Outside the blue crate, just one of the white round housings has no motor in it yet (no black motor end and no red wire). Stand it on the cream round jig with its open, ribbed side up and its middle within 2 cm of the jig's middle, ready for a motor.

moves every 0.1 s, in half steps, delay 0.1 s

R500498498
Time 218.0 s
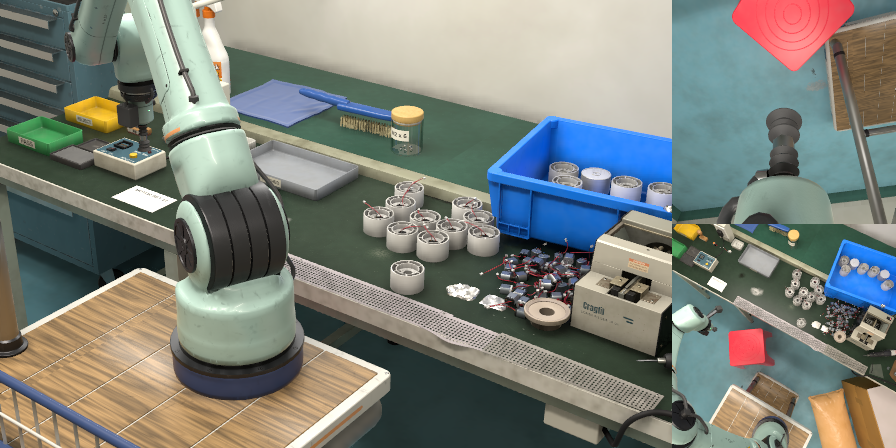C527 R417683677500600500580500440040e436577604

hold
R504504501502496502500
R509514507505492503500
R516526512507488505500e502510514
R523536517509484505500e500514518
R529544522511478505500e505518524
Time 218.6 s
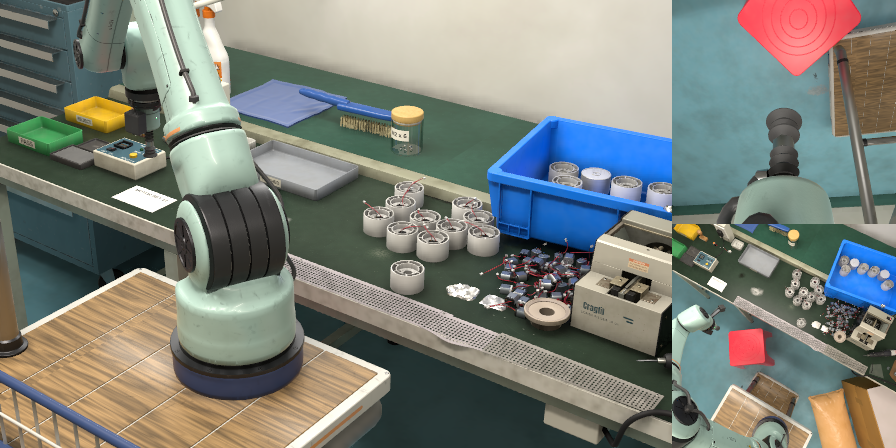C527 R421689680497600504585505447040e437579607

R538550527515474506500e510522529
R547558530519470505500e513524533
R557562531523466503500e515528536
R567566531528464498500e517532538
R579568530531464492500e522534539
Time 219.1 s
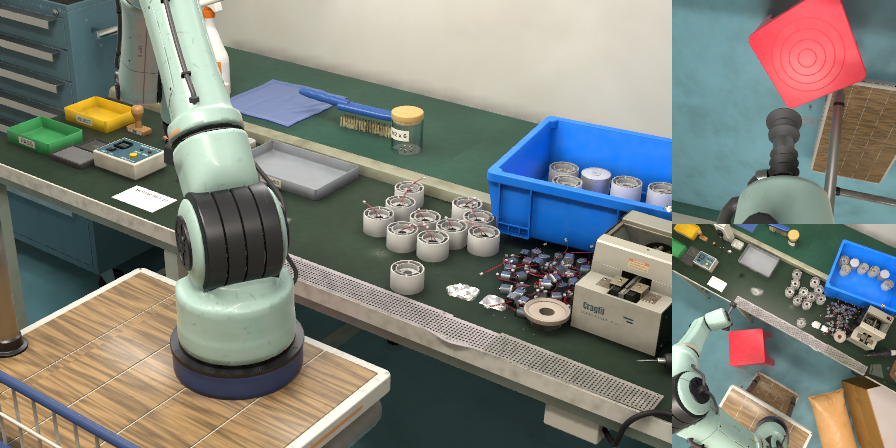C527 R435706689491597521596514477040e440587617

R588568526530464486500e526538541
R596566521531462480500e528540543
R607562514533462473500e530542540
R614558506534462467500e532546540
R621552499530464457500e536546539
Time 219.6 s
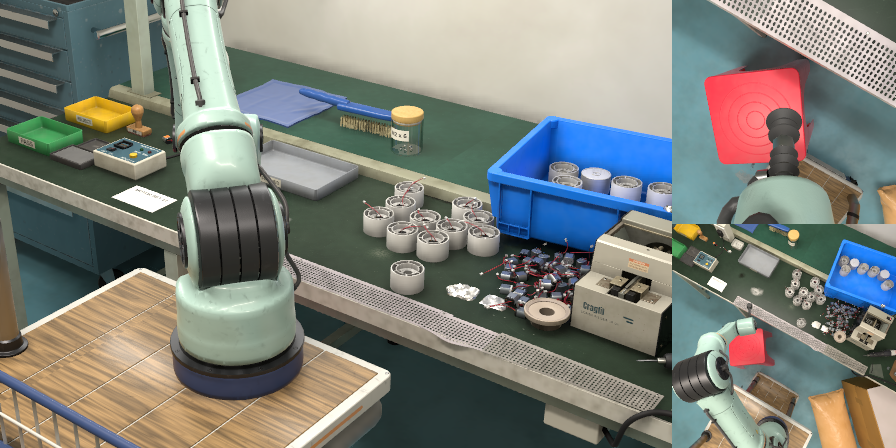C527 R463724694499588547599493514040e449598628

R624546489526466452500e537548537
R624540479521468447500e537548533
R621532469518472443500e537548531
R614524464514476442500e536546527
R607518459508478440500e536544523
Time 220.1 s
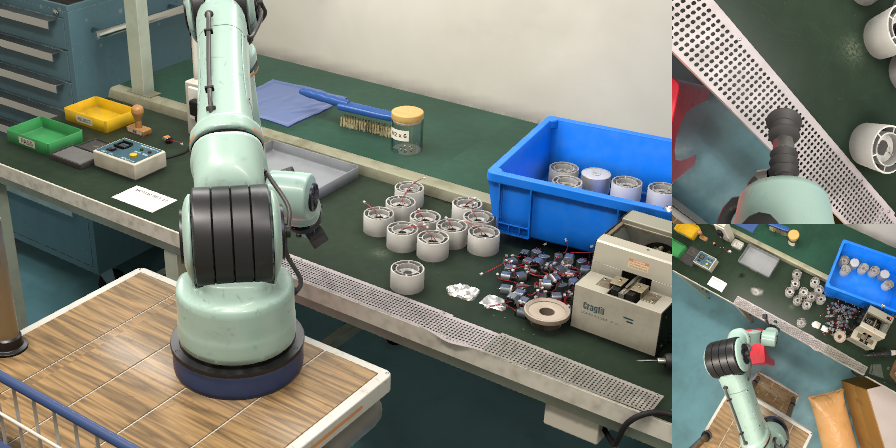C527 R497735688524572565574443535040e460611637

R597512456502480443500e533540520
R586506454499484446500e530536516
R575502455499488450500e528534514
R561500459498490458500e524530511
R548498465495492464500e519524507
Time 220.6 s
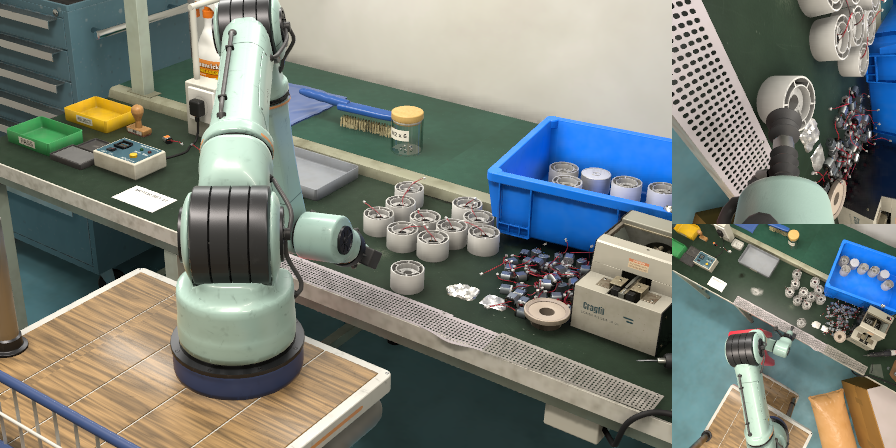C527 R520737676546556569533417545040e469621641

R536498471496496472500e515518506
R523498479498498482500e511514505
R513498488499498490500e506508501
Re502502502
hold
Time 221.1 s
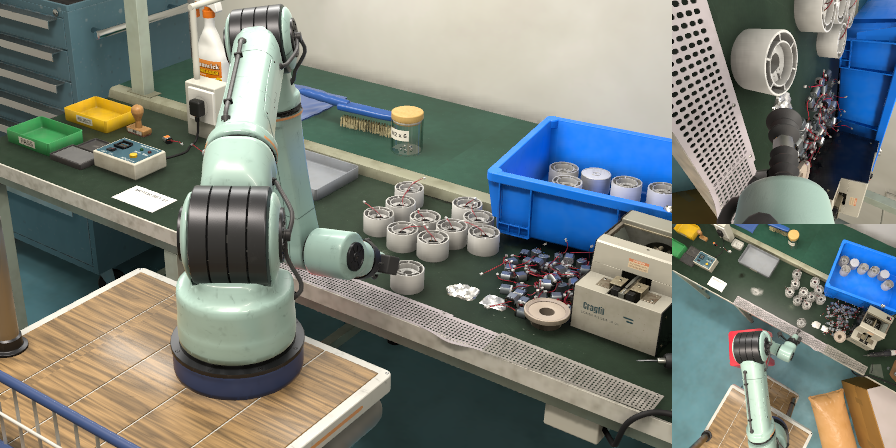C527 R525737671552550569519414548040e472624642

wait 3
R497496496
R497494496
hold
hold
R500500498502500498500
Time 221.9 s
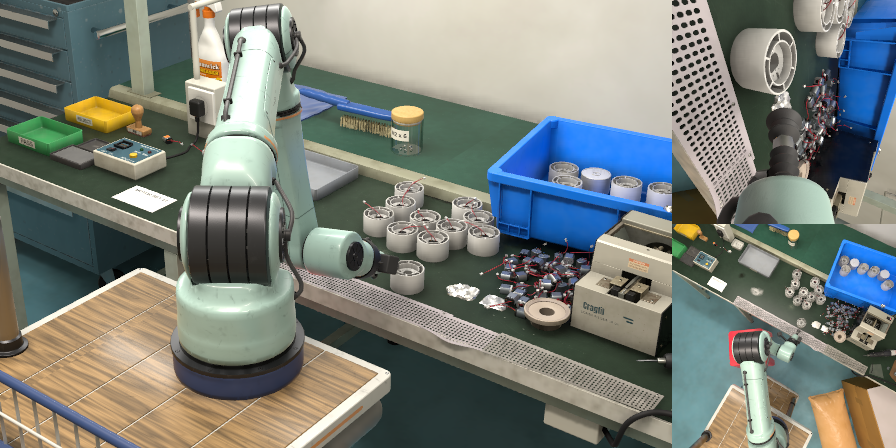C527 R525737671552550569519414548040e472623642

R498510500507500491500
R496522503514500486500
R495532507519498479500
R497538508523498477500
R497538510525498474500
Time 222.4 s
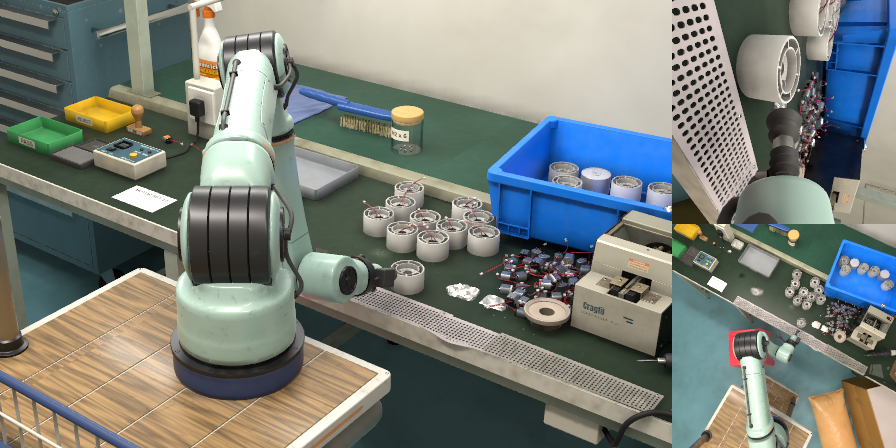C527 R525744673557532575505407536040e468640646

R499532510525498474460
R502524512522500481500
R504514512514500488500
R503506506507500493500
hold
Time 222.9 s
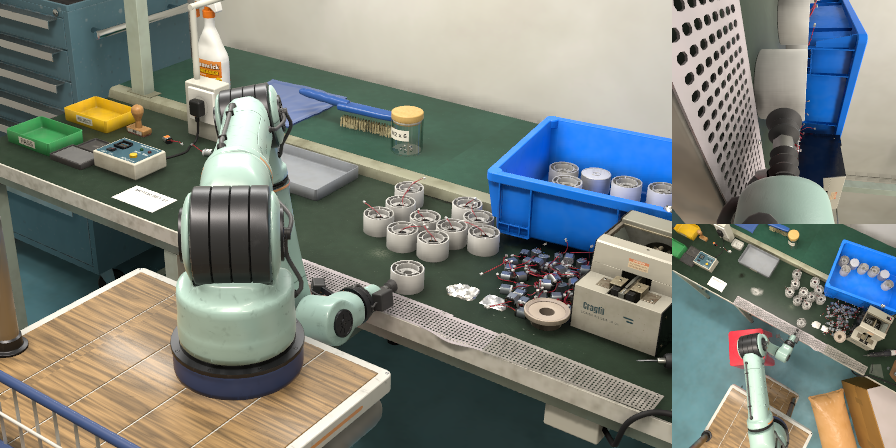C527 R525751676560511579490403521000e466658647

hold
hold
hold
hold
R510496511
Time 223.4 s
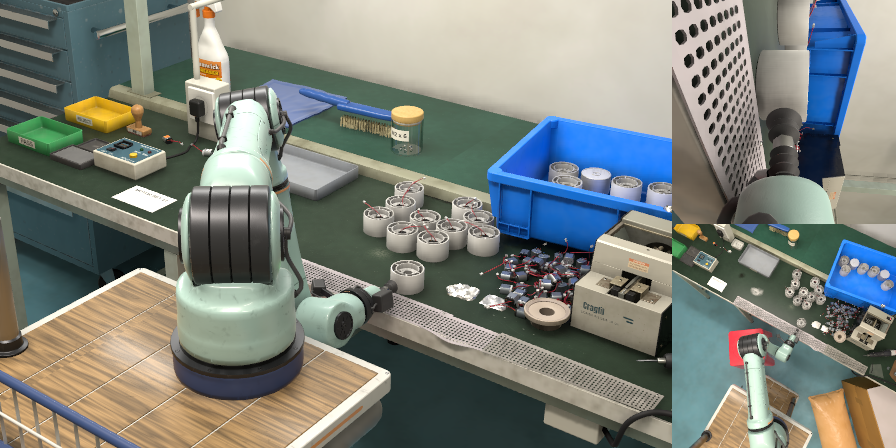C527 R525751676560510579490403521000e466658647

R517494522
R515496518
R508498511
R505498505
R505496505
